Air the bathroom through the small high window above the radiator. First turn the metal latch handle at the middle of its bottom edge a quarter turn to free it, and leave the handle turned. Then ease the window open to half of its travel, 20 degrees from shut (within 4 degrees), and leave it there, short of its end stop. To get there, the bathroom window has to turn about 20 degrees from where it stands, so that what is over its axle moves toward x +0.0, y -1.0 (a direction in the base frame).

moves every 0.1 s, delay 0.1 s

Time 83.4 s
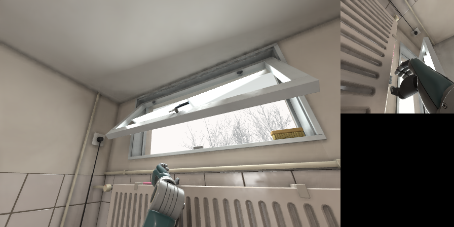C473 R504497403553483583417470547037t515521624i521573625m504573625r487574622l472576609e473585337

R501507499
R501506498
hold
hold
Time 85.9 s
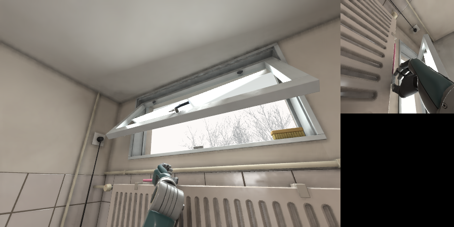C473 R503493405554483583418465546020t514530624i521568625m504563624r487560621l473562609e474579336

R505458519502500499500t501504499
R504458525t502506499e516461503
R503460526502499499500t502507498e517460501
R497462522502499499500t502508498i500495499e517463499
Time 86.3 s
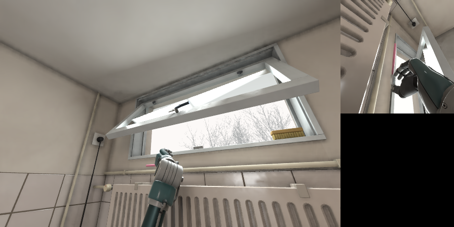C473 R505476415554482582418465546021t514529624i521567625m504563624r487560621l473562609e479562338

R492465518502499499500i500494499e516465496
R488469516e515466494
R487473515e515467493
R491482518m500499500l500499500
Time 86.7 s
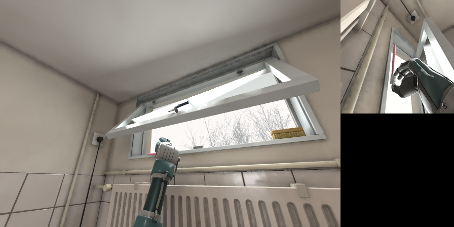C473 R501462424553480582418465545020t514530624i521567626m504563624r487560621l473562609e486546335

R495491521
R499498522
R500500519
R500502515
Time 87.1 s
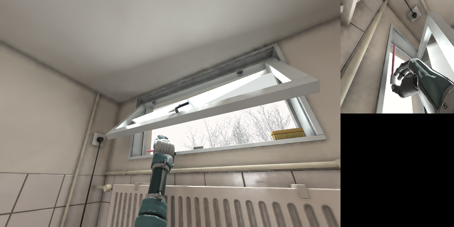C473 R499458433553480582418464545020t514530624i521567626m504562624r487560621l473561609e491540334

R500502511t501505499m500501500
R500501505t501503500i499495499
hold
hold
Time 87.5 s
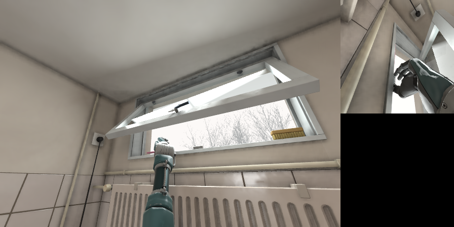C473 R499459439553480582418464544021t514529624i521567626m504563624r487560621l473561609e496536333

Ri500496499
hold
hold
R502500495
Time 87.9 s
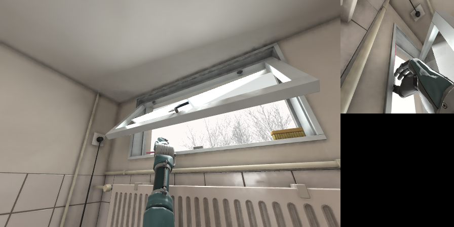C473 R499459439553480582418465544021t514528624i521567626m504563624r487560621l473561609e496536333

R502500494
hold
hold
hold
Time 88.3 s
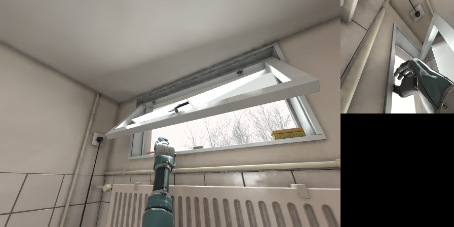C473 R499459439553480583418464544021t514528624i521567626m504563624r487560621l473561609e496537334

R499501498499502498500
R497503499498503497500
R497503499
R498503498
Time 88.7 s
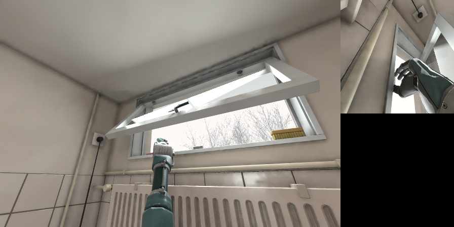C473 R498460439554480581418468547021t514528624i521567626m504563624r487560621l473561609e496536333

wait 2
Rt503505499
Rt503506499
Rt503505499
Rt501501500i500499500
Rt500499500i500501500r500501500l500501500
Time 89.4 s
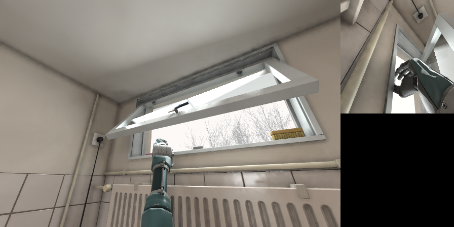C473 R498461440554480582418468547021t513529624i521567626m504563624r487560621l473561609e496536334

Rt500498500i500501500m500502500r500502500l500502500
Rt501497500i500502500m500503500r500503500l500503500
Rt501497500i500503500m500504500r500503500l500503500
Rt502493500i500506500m500506500r500507500l500507500
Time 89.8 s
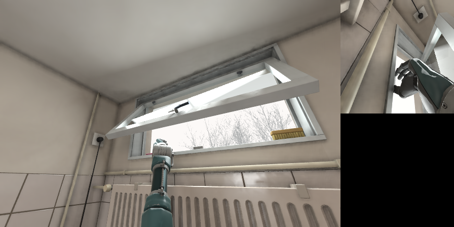C473 R498461440554480582418468547024t512528624i521568626m504564624r487561621l473563609e496536334

Rt503492500m500506500r500510500l500510500
Rt504492501m500504501l500509500
Rt505494501i500499500m500502501
Rt505495501
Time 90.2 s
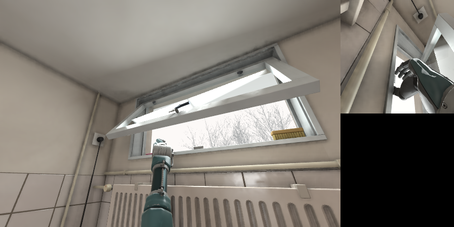C473 R498461440554480582418468547035t512523624i521574626m504571625r487571621l473573609e496536334

R503501498500500500500t506496500
R503501498
hold
Rt506497501
R503500498t506493501i500503500m500503500r500503500l500503500
R504495497t506487501i500508500m500509500r500509500l500508500
